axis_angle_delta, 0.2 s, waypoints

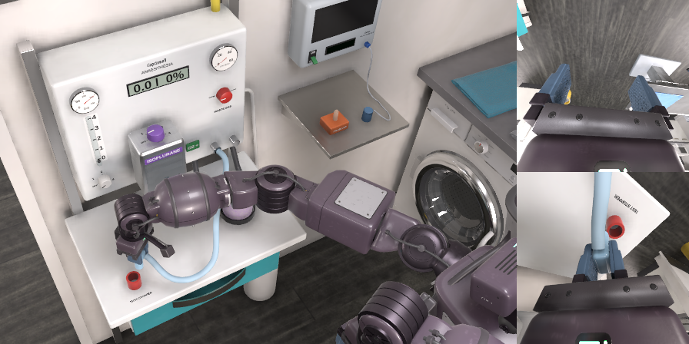R 694 -648 112, 3 -1 -100, 76 65 2, 21. L 530 -16 526, 0 0 -100, 0 100 0, 94. Camera 875 187 1364, -35 -56 -75, -87 49 4

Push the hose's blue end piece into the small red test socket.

right position: 1.6 0.3 0.1; rotation: 0.22 0.31 0.93 3.8; gripper: 0.0
left position: 0.0 0.0 0.0
